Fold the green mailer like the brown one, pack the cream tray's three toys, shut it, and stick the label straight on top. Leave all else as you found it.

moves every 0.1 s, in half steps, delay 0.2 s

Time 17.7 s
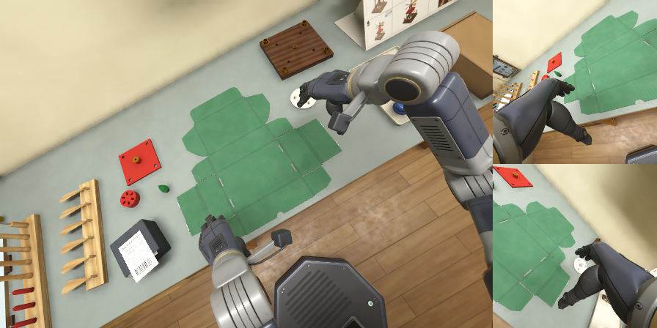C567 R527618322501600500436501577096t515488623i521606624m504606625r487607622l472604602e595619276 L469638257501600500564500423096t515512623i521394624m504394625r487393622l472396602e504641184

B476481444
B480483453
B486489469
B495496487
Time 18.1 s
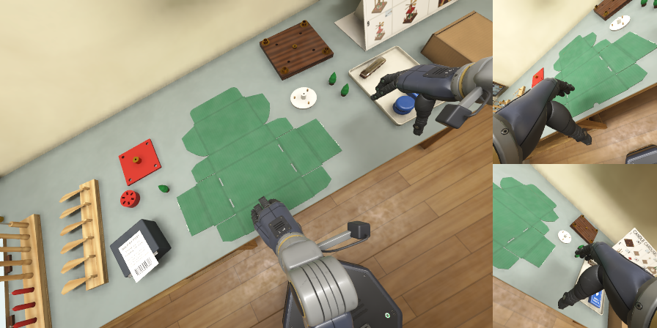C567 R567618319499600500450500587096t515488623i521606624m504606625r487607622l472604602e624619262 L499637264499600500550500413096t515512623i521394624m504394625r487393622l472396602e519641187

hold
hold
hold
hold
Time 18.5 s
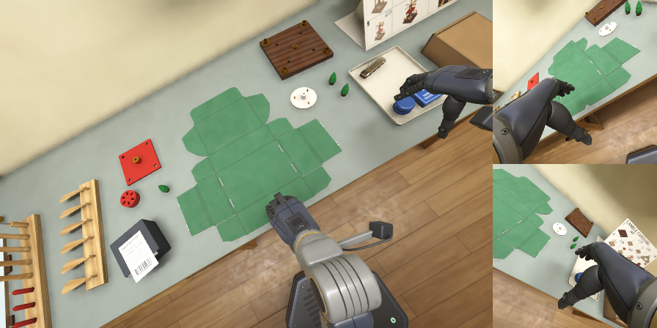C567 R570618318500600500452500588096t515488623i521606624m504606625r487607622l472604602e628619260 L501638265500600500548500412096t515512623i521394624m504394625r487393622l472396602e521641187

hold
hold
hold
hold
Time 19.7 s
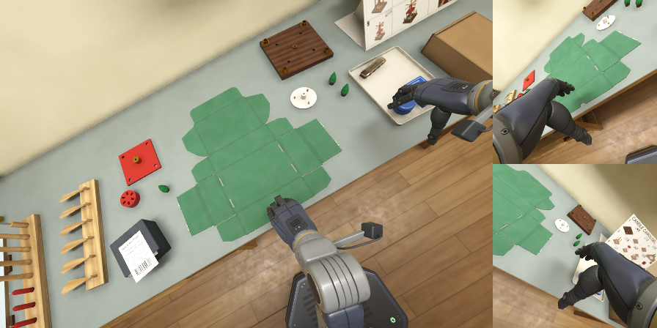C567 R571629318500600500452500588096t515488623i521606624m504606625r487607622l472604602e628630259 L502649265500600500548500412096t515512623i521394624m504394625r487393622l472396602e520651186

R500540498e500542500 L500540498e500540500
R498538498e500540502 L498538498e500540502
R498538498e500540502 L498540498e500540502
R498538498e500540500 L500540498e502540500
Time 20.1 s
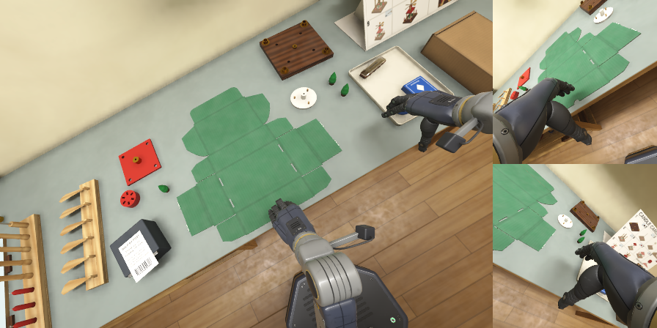C567 R571638318500600500452500588096t515488623i521606624m504606625r487607622l472604602e628639258 L502658265500600500548500412096t515512623i521394624m504394625r487393622l472396602e520660186

R498538498e500540500 L500538498e502538500
R499536496e500538502 L500536498e502538502
R501534496e500538502 L498534498e501538504
R500526498e501532508 L498526498e505536509
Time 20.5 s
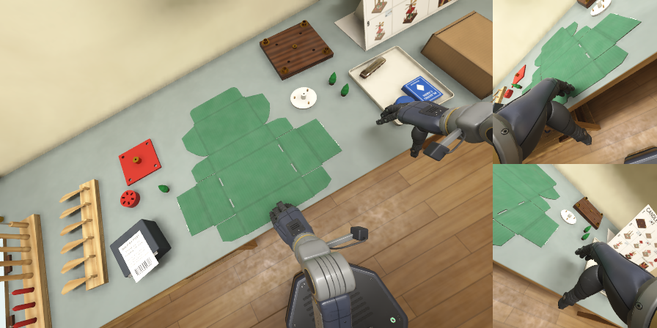C567 R571647318500600500452500588096t515488623i521606624m504606625r487607622l472604602e628648258 L502667265500600500548500412096t515512623i521394624m504394625r487393622l472396602e520669186

R498514500e501520508 L499524496e505524509
hold
hold
Lm500500503
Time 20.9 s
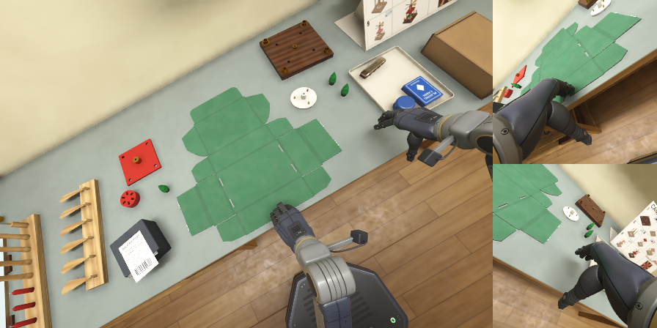C567 R571651318500600500452500588096t515488623i521606624m504606625r487607622l472604602e628652260 L502668265498600503548504412096t515512623i521394624m504393624r487393622l472396602e521674187

hold
hold
L461512518494504497500m501500502
R498500500 L423504539500508498500
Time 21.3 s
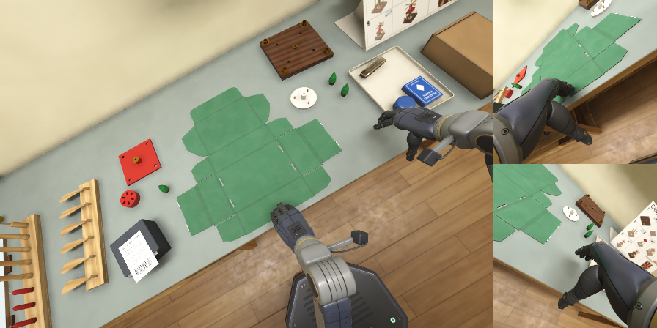C567 R571651318500600500452500588096t515488623i521606624m504606625r487607622l472604602e628652260 L502668265498600504548505412096t515512623i521394624m504394625r487393622l472396602e521674187

L405498548502508498500
L408490546506508501500m499498500
L412482543510508504500
L414478543510506504500m499500499
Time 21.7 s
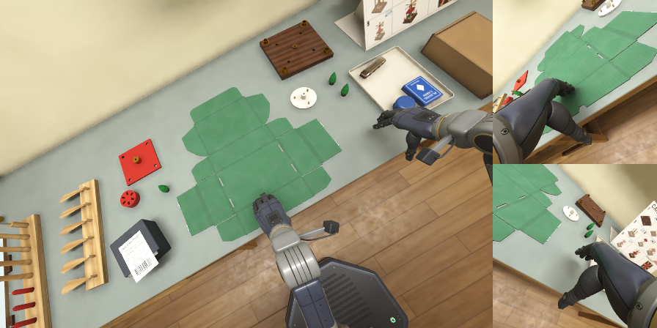C567 R571651318500600500452500588096t515488623i521606624m504606625r487607622l472604602e628652260 L484667275497600507542508410096t515512623i521394624m505394627r487393622l472396602e518671196

L414480545510506504500
L412482545512508504500e472472550
L412482543512508504500e468470548
L412480543512508504500e460470546
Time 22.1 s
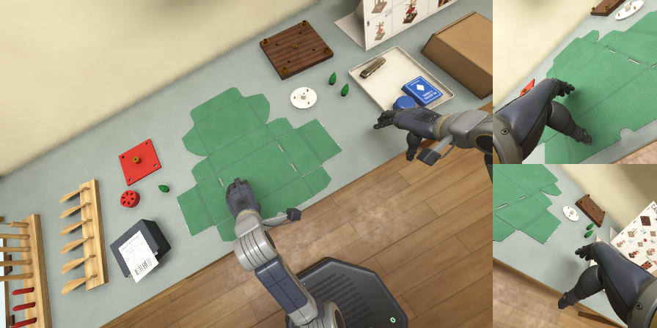C567 R571651318500600500452500588096t515488623i521606624m504606625r487607622l472604602e628652260 L468663284495599513538514408096t515512623i521394624m504394626r487393622l472396602e514667205

L414480545511508506500e455470544
L414480545513508506500e451468541
L414480545514508504500e447464538
L412482543512508504500e444460536
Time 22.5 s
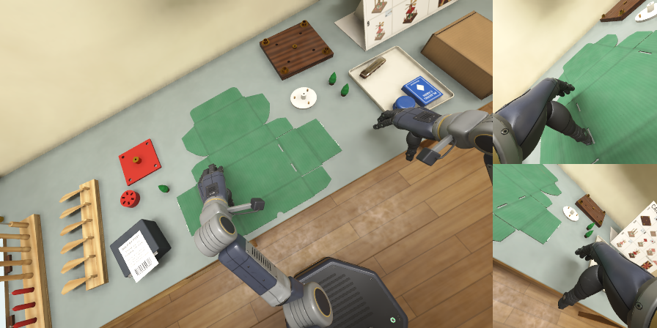C567 R571651318500600500452500588096t515488623i521606624m504606625r487607622l472604602e628653260 L449659295493597521531522408096t515512623i521394624m504394626r487393622l472396602e505660215

L412482543512506504500
L414480545512506504500
L414480545511508506500
L419482540511508506500
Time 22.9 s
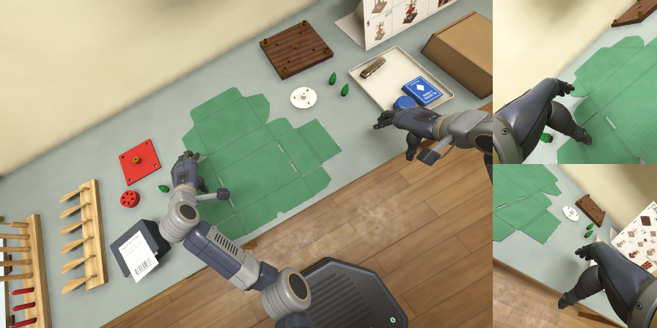C567 R571651318500600500452500588096t515488623i521606624m504606625r487607622l472604602e628653260 L427655307492595530524531408096t515512623i521394624m504394626r487393622l472396602e489649225

L450488523
L485496506
L502500500
L502500498502500500500
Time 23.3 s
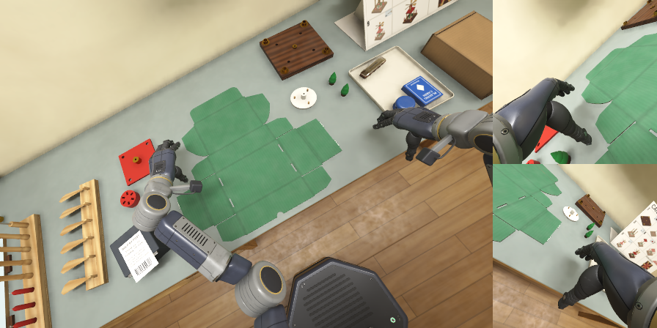C567 R571651318500600500452500588096t515488623i521606624m504606625r487607622l472604602e628653260 L416652313492593535520536409096t515512623i521394624m504394626r487393622l472396602e479642227

hold
hold
hold
L500498498
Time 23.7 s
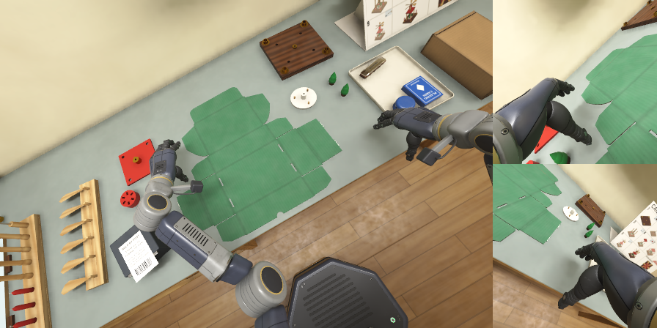C567 R571651318500600500452500588096t515488623i521606624m504606625r487607622l472604602e628653260 L416652313491593536520537409096t515512623i521394624m504394626r487393622l472396602e480642227

hold
L501496496
hold
hold
L500500498
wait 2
L496494497502500500500
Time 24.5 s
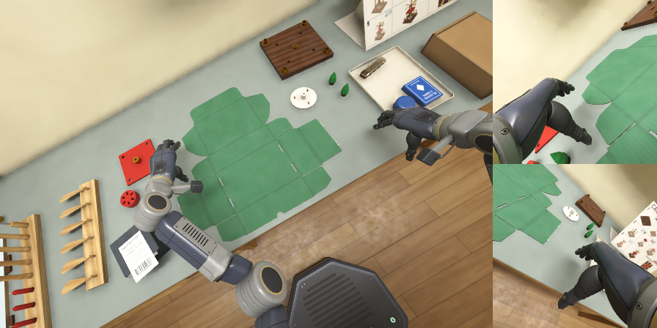C567 R571651318500600500452500588096t515488623i521606624m504606625r487607622l472604602e628653260 L416652313491593536520537409096t515512623i521394624m504394626r487393622l472396602e480642227

L494486499504498503500e490500498
L490478500504498503500e481502493
L488474500504498503500e471502489
L490470502505498505500e468504487
L491470503505498505500e463508480
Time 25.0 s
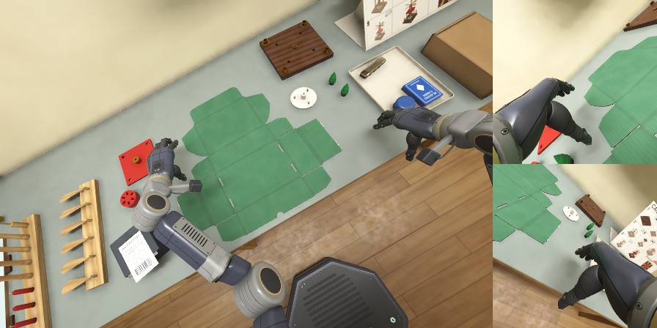C567 R571651318500600500452500588096t515488623i521606624m504606625r487607622l472604602e628653260 L415649313490592537521538410096t515512623i521394624m504394626r487393622l472396602e478643226

L493474503506500503500e459506477
L496482501e457506475
L500492500e456508471
L504502501e458508469
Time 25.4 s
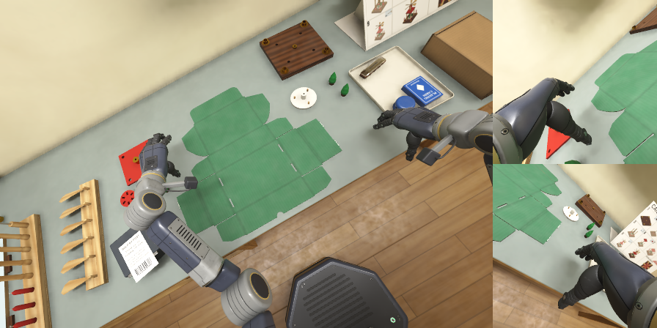C567 R571651318500600500452500588096t515488623i521606624m504606625r487607622l472604602e628652259 L413643315486591540520542412096t515512623i521394624m504394626r487393622l472396602e470644222

L506510499498502498500e460506469
L509518497496502497500e462504470
L509524495497502495500e466502470
L509528493495502495500e472502473
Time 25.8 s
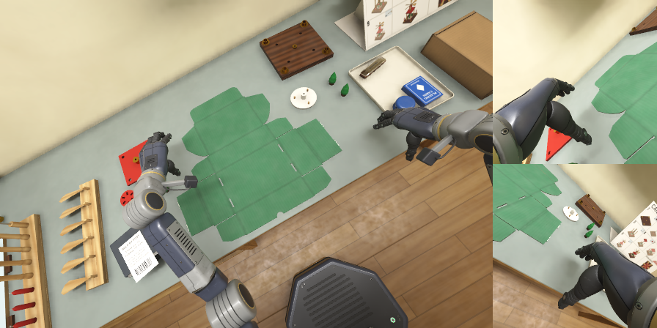C567 R571651318500600500452500588096t515488623i521606624m504606625r487607622l472604602e628653260 L413644315487591540520542411096t515512623i521394624m504394626r487393622l472396602e461646216

L507528491495500495500e477502478
L505524493497500495500e482502483
L505516495497500495500e489498490
L503510494e495498495
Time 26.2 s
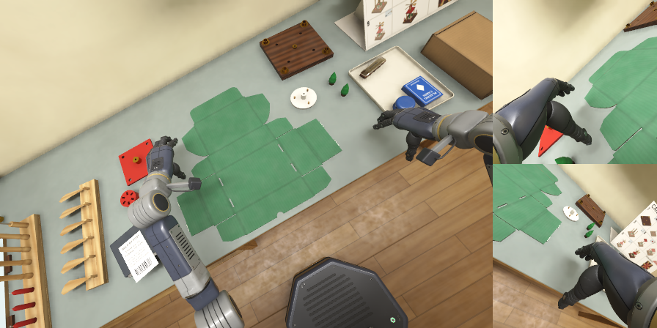C567 R571651318500600500452500588096t515488623i521606624m504606625r487607622l472604602e628653260 L415650314491593536521537409096t515512623i521394624m504394626r487393622l472396602e453647209

hold
hold
hold
R498498500
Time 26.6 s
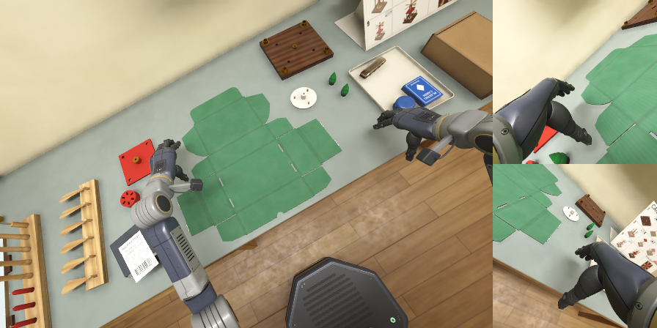C567 R571651318500600500452500588096t515488623i521606624m504606625r487607622l472604602e628652259 L416653314492593535521536409096t515512623i521394624m504394626r487393622l472396602e453647208

R493496509502500502500
R482492525505498505500
R467486541509496506500e470498524
R453482557511494508500e457500532
R439482567513494510500e448498534
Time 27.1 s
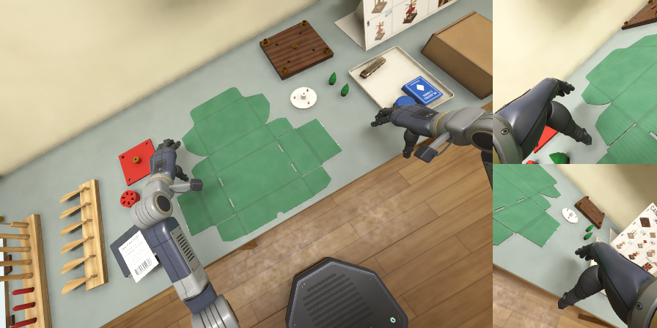C567 R568650322498600502451497587096t515488623i521606624m504606625r487607622l472604602e625652262 L416652314492593535521536409096t515512623i521394624m504394626r487393622l472396602e453647208

R428482574516494513500e438498535
R415484578516492513500e428498533
R405488576517490511500e420496532
R396492569517490511500e413496527
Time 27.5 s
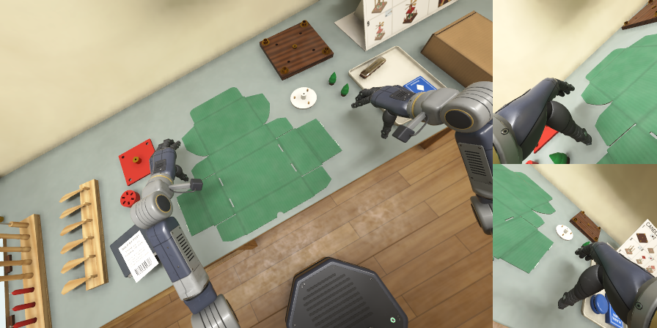C567 R553646339489599512448484584096t515488623i521606624m504606625r487607622l472604602e611651270 L416652314492593535521536409096t515512623i521394624m504394626r487393622l472396602e453647208

R390500558517492511500e410498518
R387508547515490508500e411496510
R390514533511490506500e414496505
R396520520509490506500e421496500
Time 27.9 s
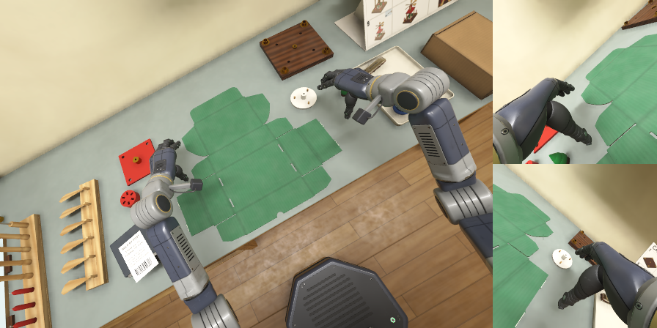C567 R533645352482596520444473578096t515488623i521606624m504606625r487607622l472604602e597650275 L416652314492593535521536409096t515512623i521394624m504394626r487393622l472396602e453647208

R405522509510490504500e432498493
R418522503508492501500e443498491
R438518498506494501500e455498493
R460512496504496501500e471498493
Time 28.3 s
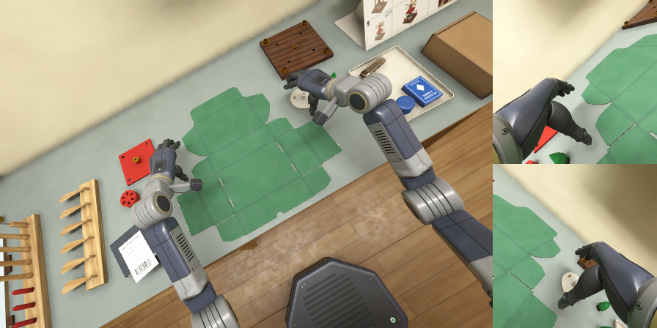C567 R510650358477594524439466571096t515488623i521606624m504606625r487607622l472604602e580649275 L416652314492593535521536409096t515512623i521394624m504394626r487393622l472396602e453647208

R483506495
hold
R500498498
hold
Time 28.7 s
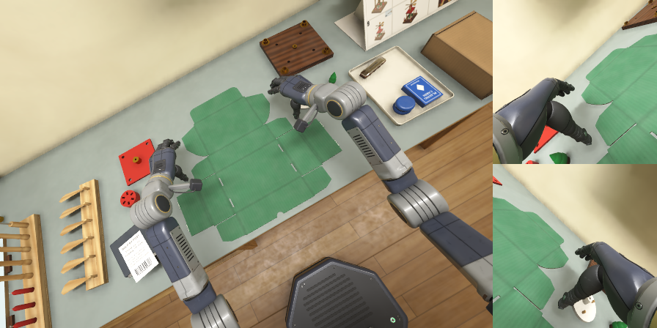C567 R500653358476594526436465569096t515488623i521606624m504606625r487607622l472604602e573649273 L416652314492593535521536409096t515512623i521394624m504394626r487393622l472396602e453647208

hold
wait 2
R503498496
hold
R503498496
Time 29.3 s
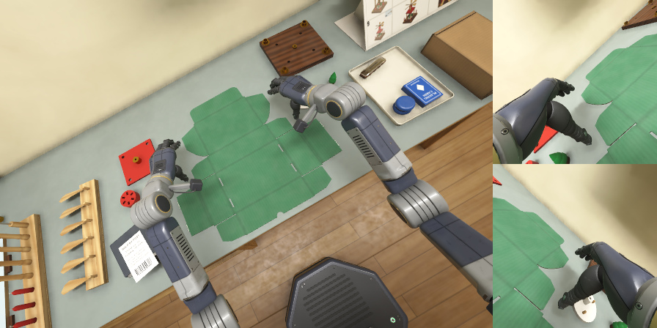C567 R500653358476593526436464569096t515488623i521606624m504606625r487607622l472604602e573649273 L416652314492593535521536409096t515512623i521394624m504394626r487393622l472396602e453647208

hold
R502498498
R502502498 L500502498
R500522502 L498522500
R495546505 L495546503
R493552503500498502500 L499554504
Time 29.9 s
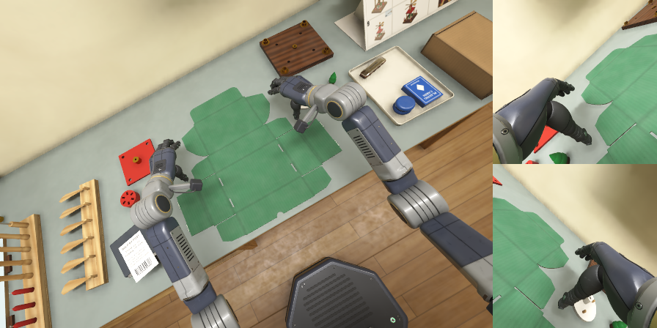C567 R500653358476593526436464569096t515488623i521606624m504606625r487607622l472604602e574649273 L416653314492593535521536409096t515512623i521394624m504394626r487393622l472396602e453648207

R492544499 L504546503
R495528491 L510528498502500502500
R499512482 L517510493
R510512473 L525512482
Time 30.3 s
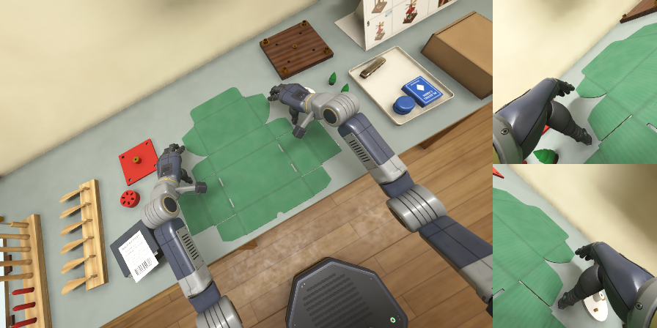C567 R498663359475593526436464568096t514488623i521606624m504606625r487607622l472604602e573652271 L415663315492593535521536409096t515512623i521394624m504394626r487393622l472396602e455651206

R525512468 L533512473
R542512462t504495499 L545512460t505504499
R554512456500500500500t504493498 L556512454t506506499
R556512454t503491497 L558512454t507508498
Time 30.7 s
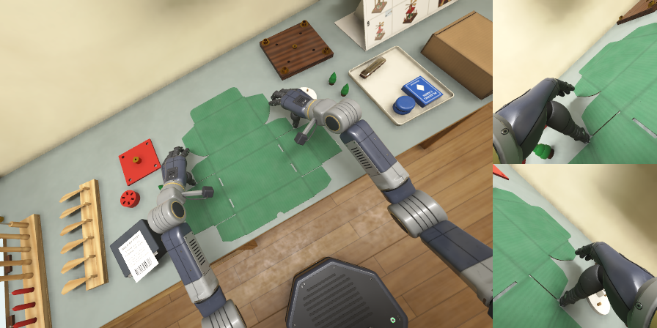C567 R501663353475593526436464568096t513493624i521606624m504606625r487607622l472604602e577658267 L421663310491593535521537409096t511508624i521394624m504394626r487393622l472396602e458657202

R549512461t503491497 L551512461t508508498
R530512476t502491497 L532512477t508508498
Rt501492497 Lt509507498
Rt501492497 Lt509507498
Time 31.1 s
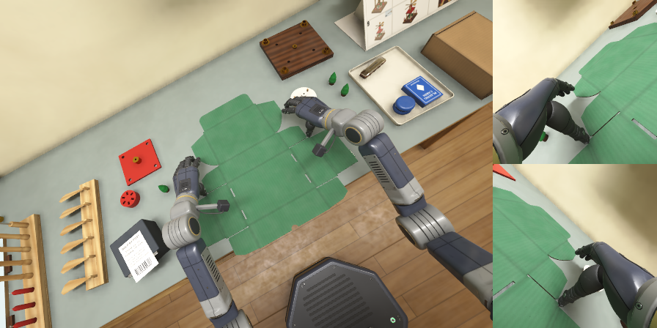C567 R511663346475593527436463568096t516490624i521606624m504606625r487607622l472604602e582664261 L430663302491593535520537409096t512510624i521394624m504394626r487393622l472396602e462663197

Lt509507498
R503510496
B492500500
Rt500495498 B479499500
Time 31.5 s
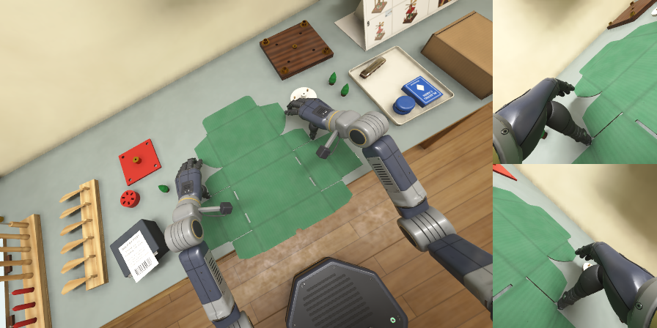C567 R512664345475593526436464568096t516487622i521606624m504606625r487607622l472604602e582664261 L431663301491593535520536409096t515513623i521394624m504394626r487393622l472396602e462664196

B466499500
B463499500
B472500500
Rt503497499 Lt503505498 B488500500
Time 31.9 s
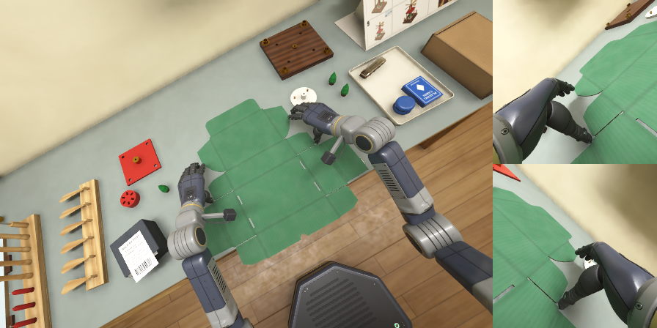C567 R518664336475593526436464568096t514486622i521606624m504606625r487607622l472604602e589665250 L437663293491594534521535409096t517512623i521394624m504394626r487393622l472396602e469664186

Rt503500500
Rt503502500 Lt500501500
Lt501497502
Lt498492504
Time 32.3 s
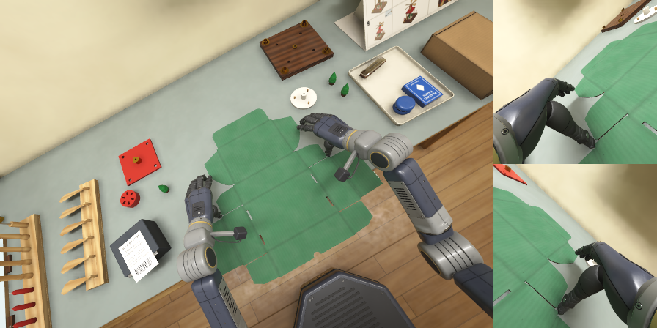C567 R521664330475593526436464568096t514479619i521606624m504606625r487607622l472604602e591665247 L440664287491593535521536409096t520519620i521394624m504394626r487393622l472396602e470664183

Rt503507503 Lt497489504
Rt503505502 Lt496489504
Rt502503502 Lt496487505
Rt501503502 Lt495486505
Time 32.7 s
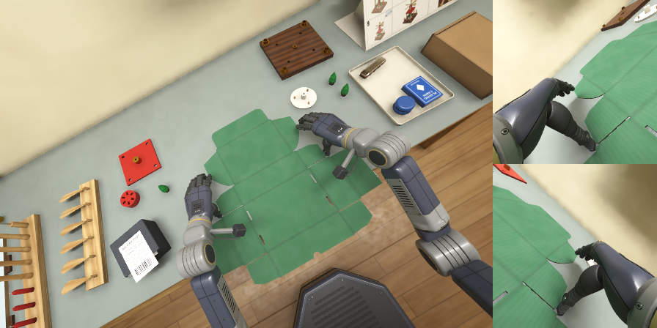C567 R520664331476593526436464568096t516481619i521606624m504606625r487607622l472604602e590665247 L440664288492594534521535409096t519521620i521394624m504394626r487393622l472396602e470664183

Rt500503502 Lt495486504
R502492500500500502500 L503494496500500500500t495487504
R514460504495500505500t500504501 L519476485496500497500t496488503
R526432512490502511500t500503501 L539458472494502497500t499498501
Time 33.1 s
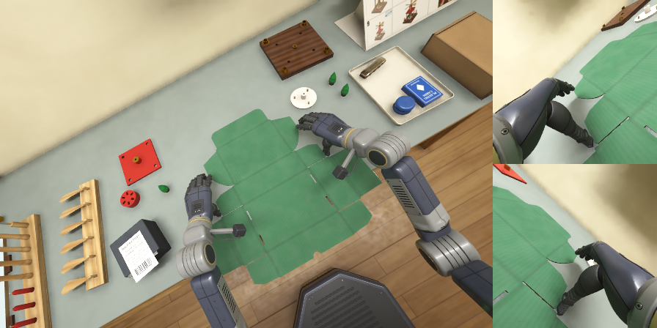C567 R520664331475594525436465568096t515481619i521606624m504606625r487607622l472604602e590664248 L440664288492594533521534409096t516512623i521394624m504394626r487393622l472396602e470663184

R527438518483504520500t499504502 L559468459494502499500t501506499
R522462526476506525500t499503503 L574488453492500499500t502507498
R519476531474508526500t500503502 L580502454490500496500t502505499
R517480531474508526500 L580504456490500498500t501503499
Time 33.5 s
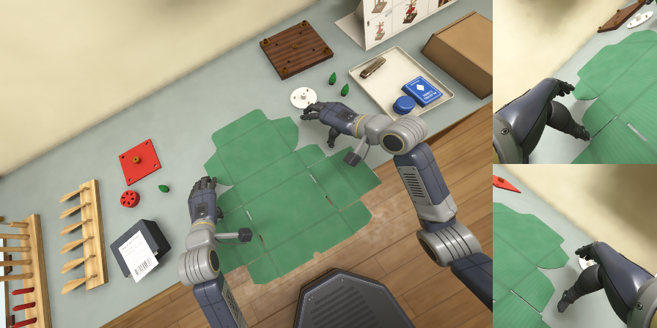C567 R524654334468593518440465572096t515485621i521606624m504606625r487607622l472604602e590660253 L448658282494595530521530407096t513507625i521394624m504394626r487393622l472396602e471664183

R515482531474506526500 L580504456490500498500
R515482531476506527500 L580502454490500496500
R516482529476508527500 L580502454490502496500
R514484528476508525500 L578504456490502498500
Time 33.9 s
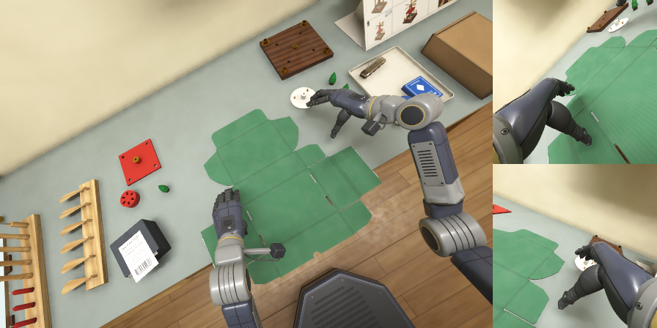C567 R527649341448586500451471582096t515488623i521606624m504606625r487607622l472604602e590653259 L468659271496597522522523405096t515512623i521394624m504394626r487393622l472396602e478670179

R508488526476506527500 L576506457490500498500
R505492521478504527500 L569512460492500499500
R502496514480504523500 L543522474496500501500
R498498510484504522500 L516530486499500506500
